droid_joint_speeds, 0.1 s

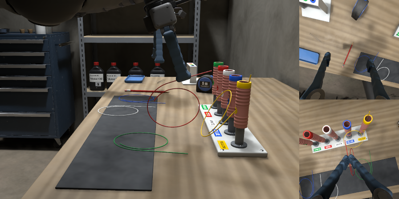R joints 72 18 -71 93 97 -123 119, 603 -46 147, 32 -6 -95, -17 -98 0, 0. L joints 67 51 -59 84 118 -125 71, 584 385 135, 0 0 -100, 0 -100 0, 124. Camera 483 -712 270, 6 96 -26, 100 -6 0

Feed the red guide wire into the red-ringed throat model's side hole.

[-0.17, -0.49, -0.15, -0.50, -0.82, 0.45, -0.29, 1.00, 0.00, 0.00, 0.00, 0.00, 0.00, 0.00, 0.00, 0.00]
